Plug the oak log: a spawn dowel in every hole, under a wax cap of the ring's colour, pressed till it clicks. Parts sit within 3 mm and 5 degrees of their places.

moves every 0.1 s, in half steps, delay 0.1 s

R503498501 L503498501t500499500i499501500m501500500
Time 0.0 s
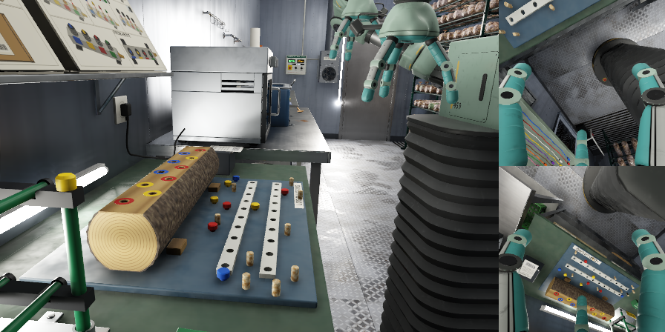C515 R569491511500600500500500400142t500418647i571541647m429541647e579460575 L566512418500600500500500600142t500582647i571459647m429459647e597470358

L508506505t500491500i492505500m508505500
L514520508t500488500i490506500m510506500
L523540515t500489500i490506500m510506500
L530558519t500492500i491505500m509505500
L531562521t500494500i490505500m510506500
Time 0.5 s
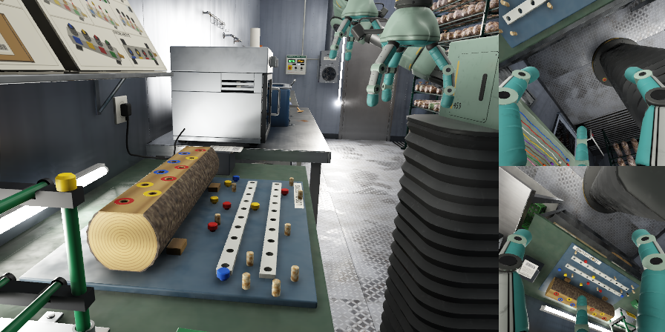C515 R569491511500600500500500400142t500418647i571541647m429541647e579460575 L567514418500600500500500600126t500571647i561465647m439465647e597472357

L530556519t500495500i490505500m510506500
L523538515t500495500i490505500m509505500
L515520510t500493500i490506500m510506500
R504498502 Lt500492500i490506500m510506500
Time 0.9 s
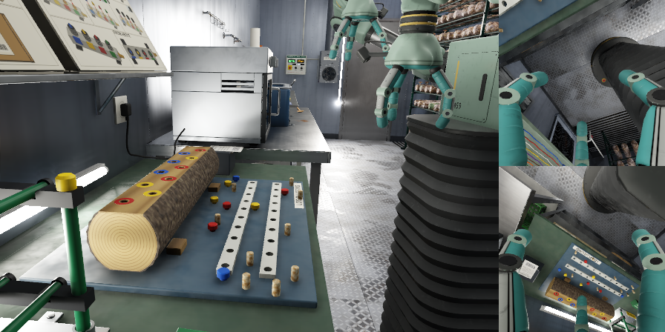C515 R569491511500600500500500400142t500418647i571541647m429541647e579460575 L571524421500600500500500600104t500564647i550471647m449471647e595477357

Lt500492500i490506500m510506500
L503498501t500492500i490506500m510506500
Lt500492500i490506500m510506500
Lt500491500i490506500m511506500
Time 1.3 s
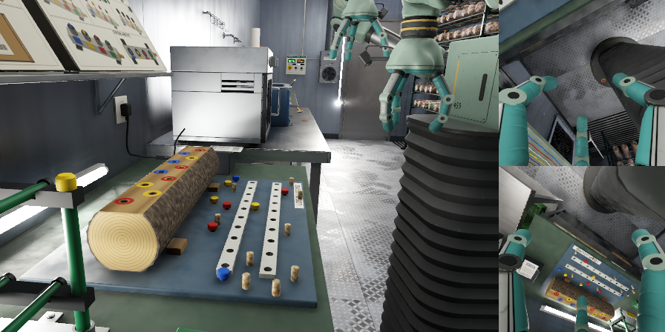C515 R569491511500600500500500400142t500418647i571541647m429541647e579460575 L572525422500600500500500600081t500554647i539477647m461477647e595478357

Lt500490500i489506500m511506500
L504496502t500488500i489507500m511506500
Lt500488500i490506500m510506500
Lt500487500i495503500m505503500
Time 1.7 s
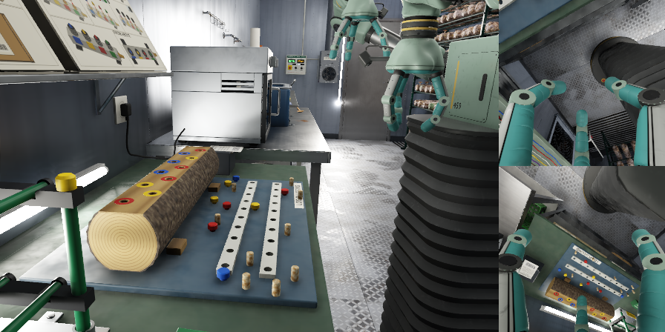C515 R569491511500600500500500400142t500418647i571541647m429541647e579460575 L572525422500600500500500600054t500543647i527484647m473484647e595478357

Lt500487500i496502500m504503500
Lt500493499i498501499m502501499
Lt500487495i481511491m519511491
Lt500495500i499501500m501500500
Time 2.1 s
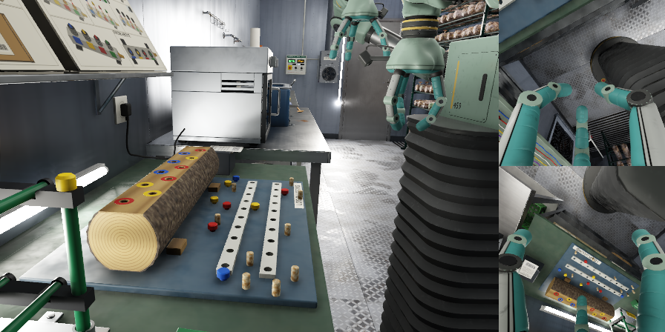C515 R569491511500600500500500400142t500418647i571541647m429541647e579460575 L572525422500600500500500600035t500528647i521488647m479488647e595478357

Lt500489496i487508494m513507494 B501500500
Lt500502503i508495504m492495504 B507500498
Lt500502501 B517500495
B528499491
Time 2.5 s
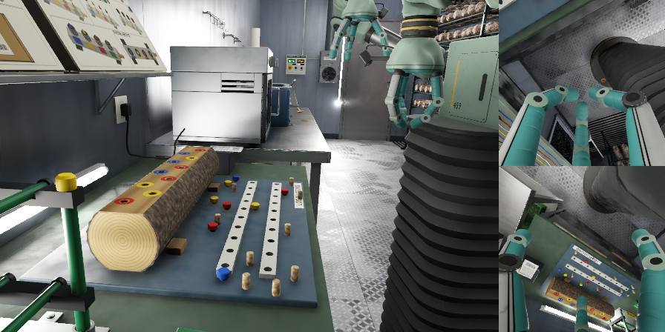C515 R569491511500600500500500400142t500418647i571541647m429541647e578460575 L572525422500600500500500600014t500519644i511494643m489493643e594478357

B539498488
B547498486
B552498485
B552498485
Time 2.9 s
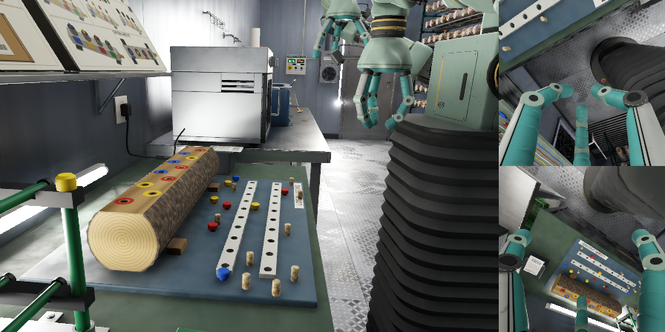C515 R556491514500600500497500400142t500418647i571541647m429541647e567460578 L556525425500600500503500600029t500523646i519489647m481489647e576478360

B551498485
L512494500 B546499486
B539499488
B529499491
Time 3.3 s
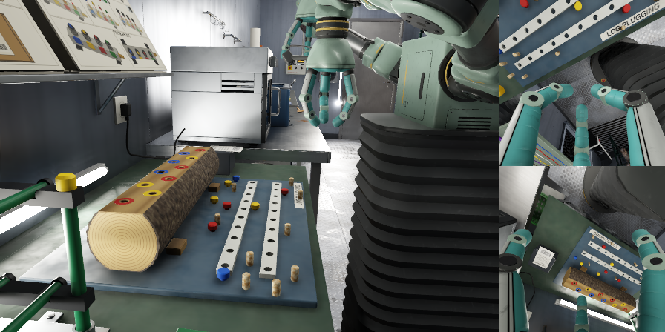C515 R537491519500600500493500400142t500418647i571541647m429541647e551460582 L533525430500600500507500600029t500523646i519488647m481489647e551478364

B518499495
hold
hold
hold
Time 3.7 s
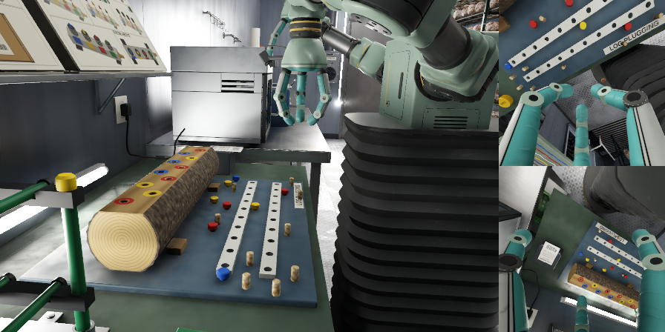C515 R529492522500600500491500400142t500418647i571541647m429541647e545460585 L523525433500600500509500600029t500523646i519488647m481489647e541478366

hold
hold
hold
hold
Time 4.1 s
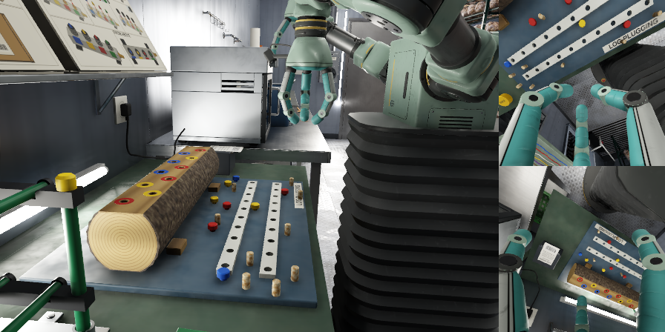C515 R530491522500600500491500400142t500418647i571541647m429541647e545460584 L525525433500600500509500600029t500523646i519488647m481489647e541478366

hold
hold
hold
hold
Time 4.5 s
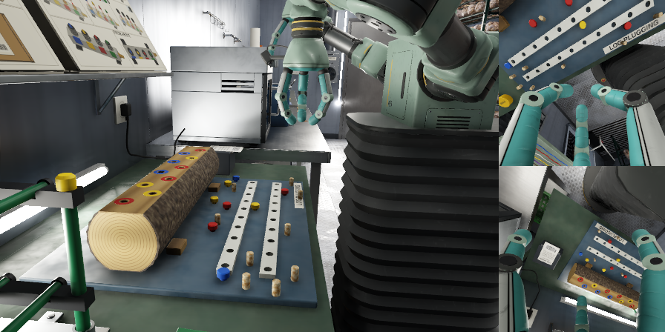C515 R529491522500600500491500400142t500418647i571541647m429541647e545460584 L524525433500600500509500600029t500523646i519488647m481489647e541478366

hold
hold
R503502501 L503500501
R503512501e500516500 L503512501e498516501
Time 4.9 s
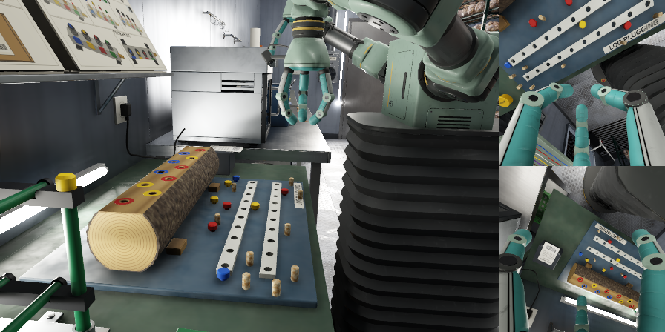C515 R530491522500600500491500400142t500418647i571541647m429541647e545460584 L524525433500600500509500600029t500523646i519488647m481489647e541478366

R505530501e500534500 L503530501e498534501
R504546502e500550500 L503546501e498550501
R503552501e500554500 L503550501e498556501
R501542502e499546498 L503542501e499546503
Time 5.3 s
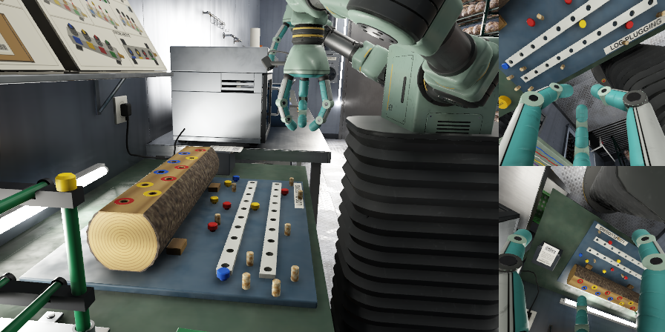C515 R530497522500600500491500400142t500418647i571541647m429541647e545466585 L525530433500600500509500600029t500523646i519488647m481489647e541484366

R503524501
hold
hold
hold
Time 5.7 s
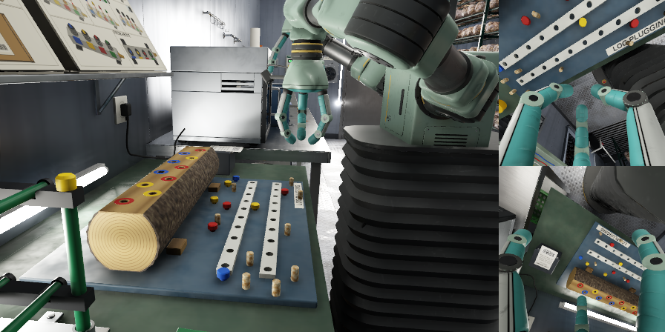C515 R530501522500600500491500400142t500418647i571541647m429541647e545470584 L524535433500600500509500600029t500523646i519488647m481489647e541488366

hold
hold
L489508502t500499500i498502499m503502499
L477518500t500496499i493504497m507504497
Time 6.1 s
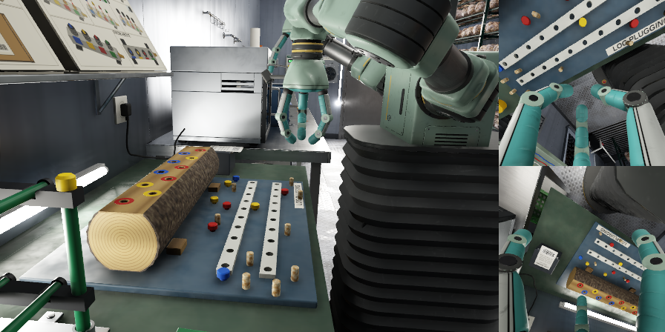C515 R530501522500600500491500400142t500418647i571541647m429541647e545470584 L525535433500600500509500600029t500523646i519489647m481489647e541488366

L457534498t500499500i498501499m502501499
L440546494t500497499i495503498m505503498
L421560493t500500501i503498502m497498502
L408572490
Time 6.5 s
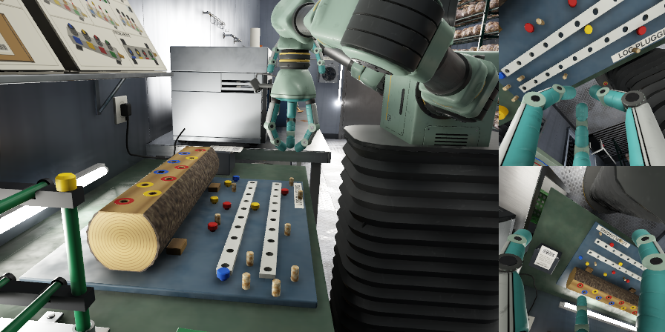C515 R530501522500600500491500400142t500418647i571541647m429541647e545470584 L516542432500600500509500600020t500520646i515491645m485491645e539491367

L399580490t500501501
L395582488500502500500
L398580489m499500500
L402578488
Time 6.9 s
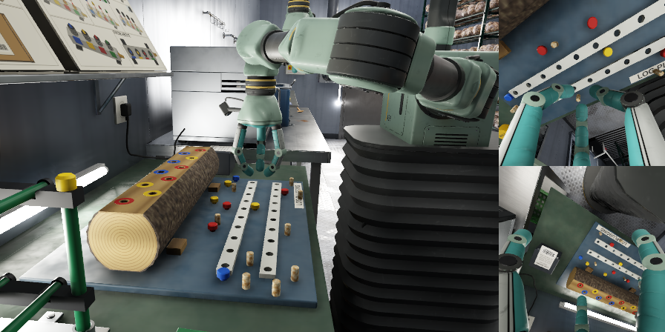C515 R530501522500600500491500400142t500418647i571541647m429541647e545470584 L501553430501600500509500600026t500521647i518489647m482489647e536496369

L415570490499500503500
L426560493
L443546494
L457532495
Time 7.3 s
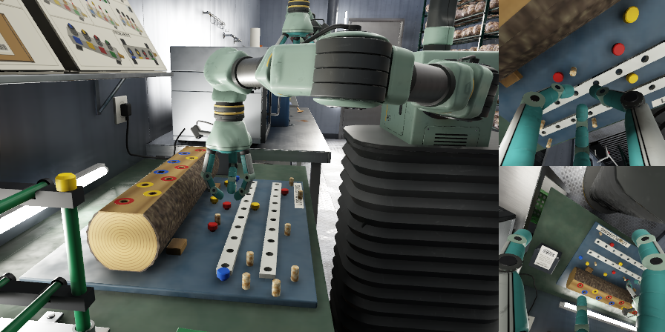C515 R530501522500600500491500400142t500418647i571541647m429541647e545470584 L487565428501600500509500600026t500521647i518489647m482490647e531502373

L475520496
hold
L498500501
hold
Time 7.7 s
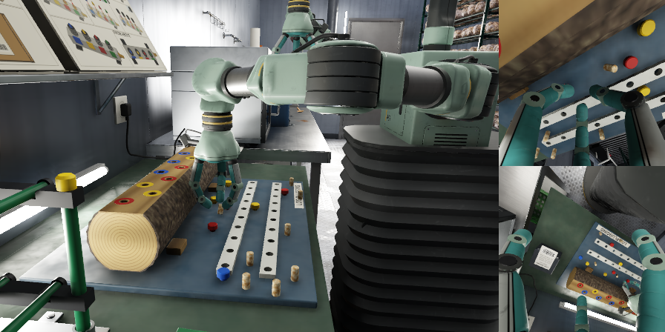C515 R530501522500600500491500400142t500418647i571541647m429541647e545470584 L482568427500600500509500600026t500521647i518489647m482490647e529505375

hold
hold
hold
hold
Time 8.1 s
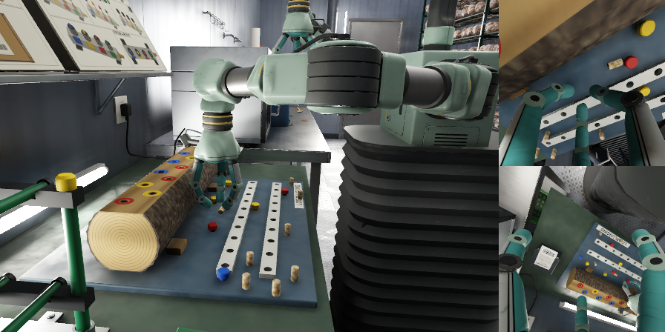C515 R530501522500600500491500400142t500418647i571541647m429541647e545470584 L482568427500600500509500600026t500521647i518489647m482490647e529505375

L502496503500486500500t500501500i501500500m499499500
L504496507498472501500
L504496511498456501500
L505498513498444501500
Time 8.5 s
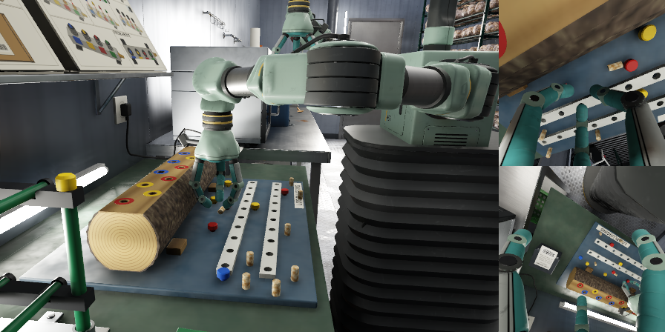C515 R530501522500600500491500400142t500418647i571541647m429541647e545470584 L482568428500600500501500600027t500522647i519489647m481489647e529505375

L504498514499436503500
L505496516499430503500
L505496516498426504500
L505496516499424503500
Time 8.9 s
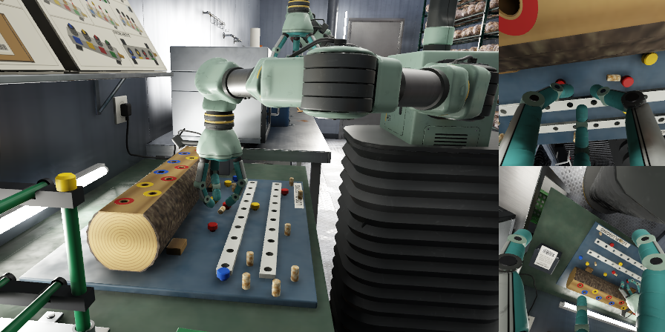C515 R530501522500600500491500400142t500418647i571541647m429541647e545470584 L482568430499600499461501592028t500522647i519489647m481489647e528507377

L506496518499424503500
L505496516499424503500
L506494518499424503500
L505496516499424503500
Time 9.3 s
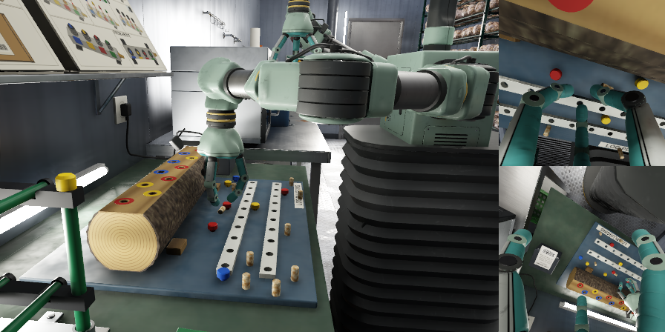C515 R530501522500600500491500400142t500418647i571541647m429541647e545470584 L483568432498600498431500572028t500522647i519489647m481489647e527508378

L505496516499424503500
L505496516499424503500
L505496516499424503500
L506496518500424504500
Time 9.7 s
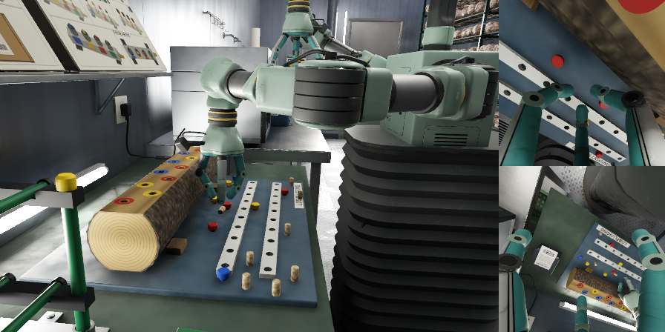C515 R530501522500600500491500400142t500418647i571541647m429541647e545470584 L483568435498600497407499537028t500522647i519489647m481489647e526510380

L505498516500424504500
L503498517500424504500
L503500517500424504500
L503502517500424504500e489526521
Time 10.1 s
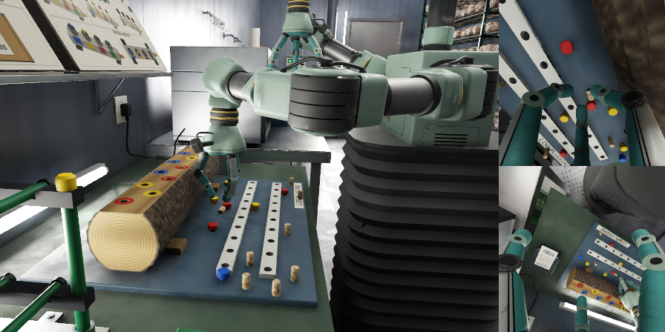C515 R530501522500600500491500400142t500418647i571541647m429541647e545470584 L483568438497600496401497490028t500522647i519489647m481489647e525513382

L503502517500424504500e491530520
L503502517500424504500
L502502515500424504500
L502504515500426504500
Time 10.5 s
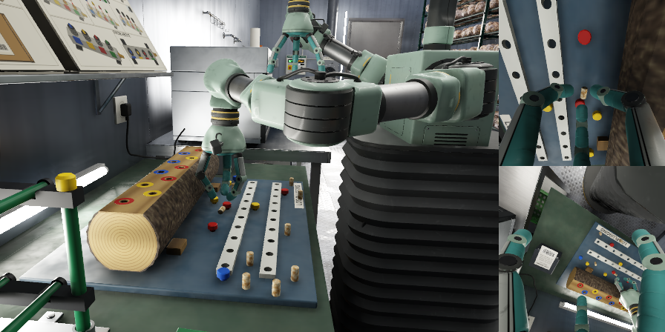C515 R530501522500600500491500400142t500418647i571541647m429541647e545470584 L483568440497600495411495455028t500522647i519489647m481489647e524516384

L502504515500428504500
L504504514500434504500
L503502512500440504500
L502502511500450504500
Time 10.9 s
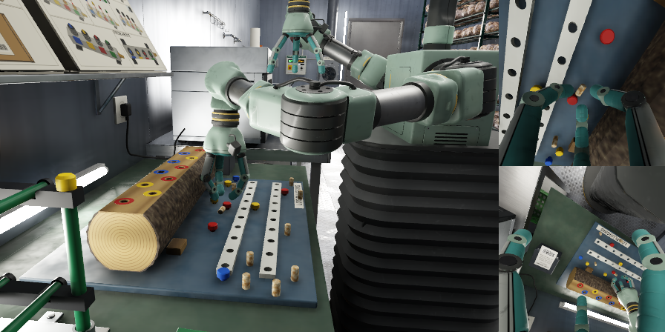C515 R530501522500600500491500400142t500418647i571541647m429541647e545470585 L483569442497600494435493424028t500522647i519489647m481489647e522520386

L502500508501466502500
hold
hold
hold
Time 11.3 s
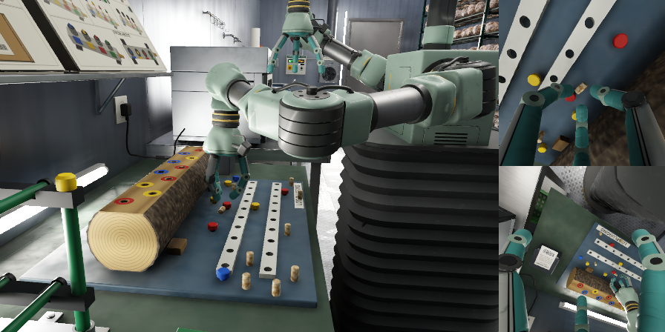C515 R530501522500600500491500400142t500418647i571541647m429541647e545470585 L483570443497600494451493413028t500522647i519489647m481489647e522522388

hold
Lt500495500i499500500m501501500
Lt500489495
Lt500489495
Lt500489495
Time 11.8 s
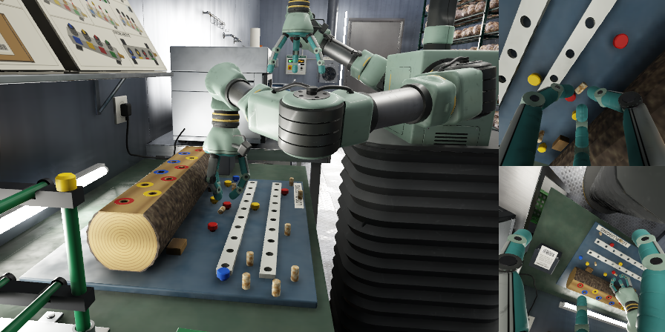C515 R530501522500600500491500400142t500418647i571541647m429541647e545470585 L483570443497600494451493413021t500513643i518489647m482490647e522522388

Lt500489494
Lt500490494
Lt500490493
Lt500491493
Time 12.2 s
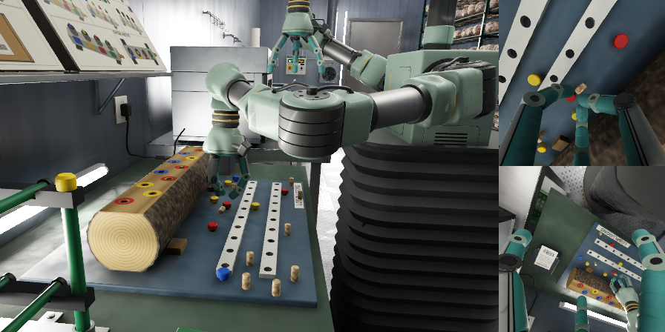C515 R530501522500600500491500400142t500418647i571541647m429541647e545470585 L483570443497600494451493413014t500502637i518489647m482490647e522522388

Lt500492494
Lt500493495
Lt500494496
Lt500494496
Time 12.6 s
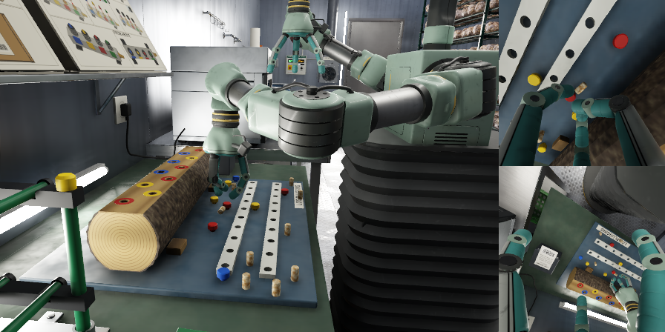C515 R530501522500600500491500400142t500418647i571541647m429541647e545470585 L483570443497600494451493413017t500492630i518489647m482490647e522522388

Lt500492491
Lt500493494
L501498502501494502500t500493494
L500500504501482502500t500494494
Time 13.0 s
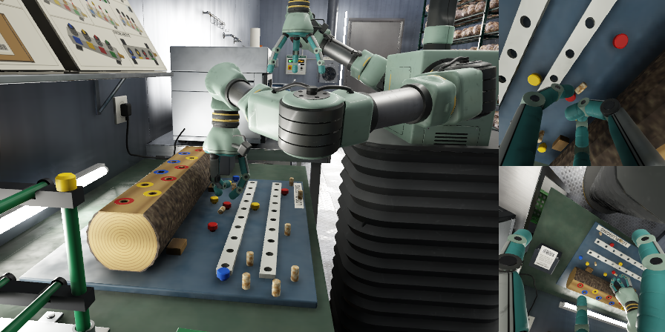C515 R530501522500600500491500400142t500418647i571541647m429541647e545470585 L483570443497600494451493413023t500484623i518489647m482490647e522522388

L499502505500472500500t500495495e494500510
L500502507500466500500t500497496e493492511
L499508505498470501500t500498497
L500514504
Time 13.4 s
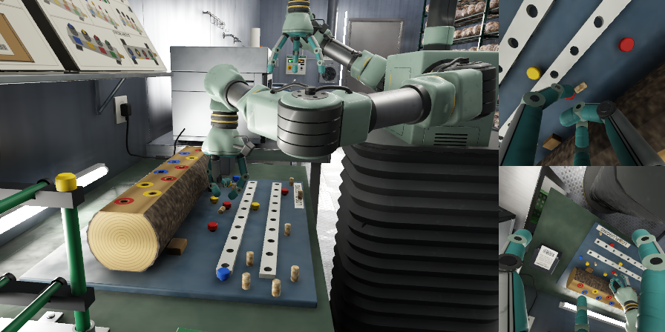C515 R530501522500600500491500400142t500418647i571541647m429541647e545470584 L483571444498600494466493406027t500478617i518489647m482490647e521521389

L501524502500490500500t500499498
L502532499t500499498
L501532497t500499498
L501526497t500499498
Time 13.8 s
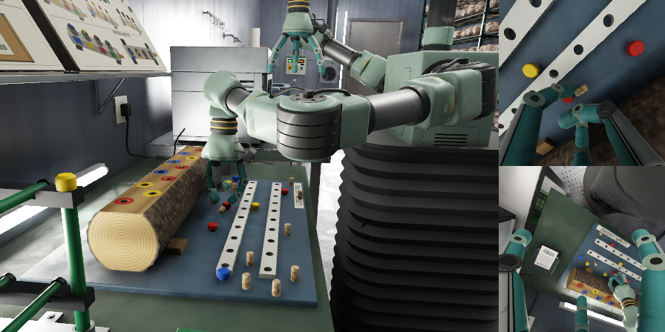C515 R530501522500600500491500400142t500418647i571541647m429541647e545470584 L483575444498600493470493405027t500477615i518489647m482490647e521523389

L502516499t500499498
L502506499t500499498
Lt500499498
Lt500499498
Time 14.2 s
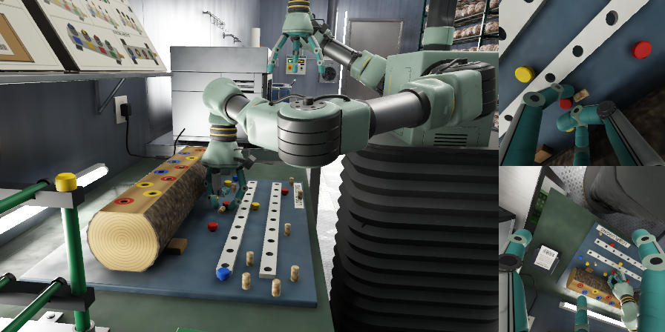C515 R530501522500600500491500400142t500418647i571541647m429541647e545470584 L482578444498600494470493405028t500475612i518489647m482490647e522525389

Lt500499498
hold
Li497502501m503501501
Lt500500501
hold
Li497502500m503502500
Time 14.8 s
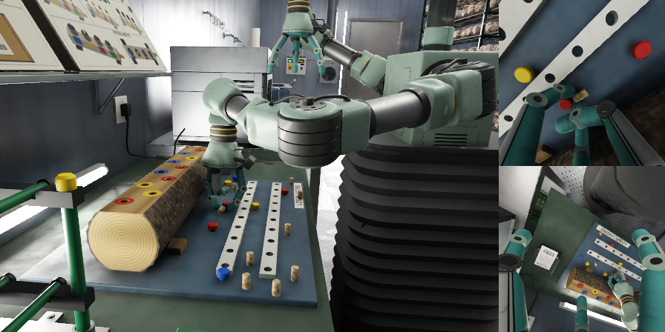C515 R530501522500600500491500400142t500418647i571541647m429541647e545470584 L482578444498600494470493405026t500475611i516491648m484490648e522525389

Lt500500499i497502500m503502500
Li497502500
Li496502500m503502500
Li496502499m504502499
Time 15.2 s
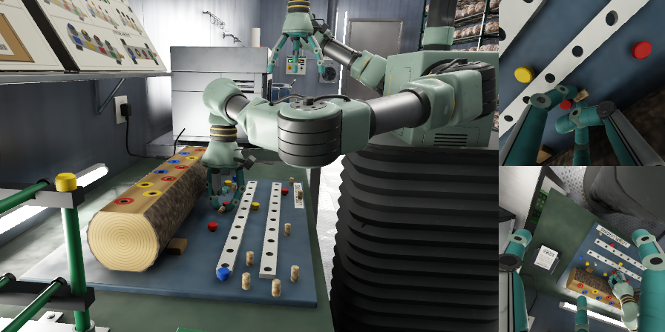C515 R530501522500600500491500400142t500418647i571541647m429541647e545470584 L482578444498600494470493405021t500474610i513493648m487492648e522525389

Lt500500501i496502499m504502499
Li496502498m504503498
Li494503497m504503499
L501498502t500500499i494503497m504502499
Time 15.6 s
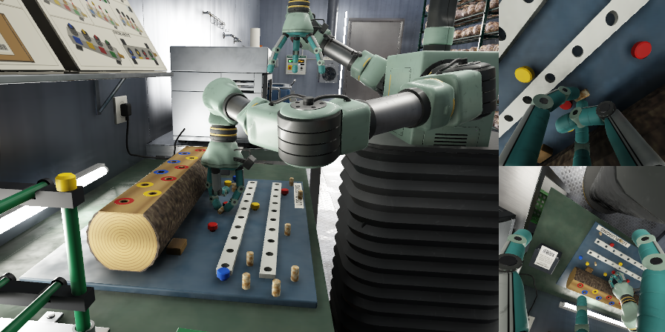C515 R530501522500600500491500400142t500418647i571541647m429541647e545470584 L482578444498600494470493405017t500475611i510494647m489494647e522525389

Li494503497m504501499
Lm506500498
Li495501498m508499497
Lt500501499i495500499
